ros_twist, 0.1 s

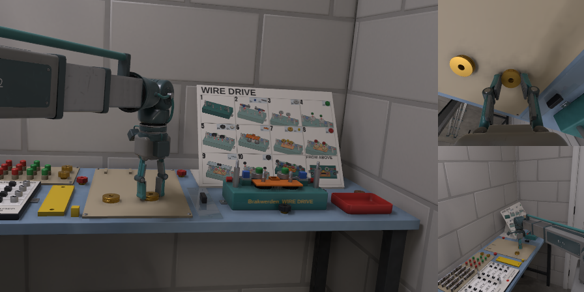R 614 -363 20, 0 0 -100, 50 -87 0, 37. Base. Camera -416 -306 331, 96 -20 -19, -19 -98 6

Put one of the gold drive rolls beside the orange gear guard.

twist: {linear: {x: -0.003, y: -0.005, z: 0.043}, angular: {x: 0.00, y: 0.00, z: 0.00}}
gripper: {position: 0.032}
cmd_vel: {linear: {x: 0.000, y: 0.000}, angular: {z: 0.00}}
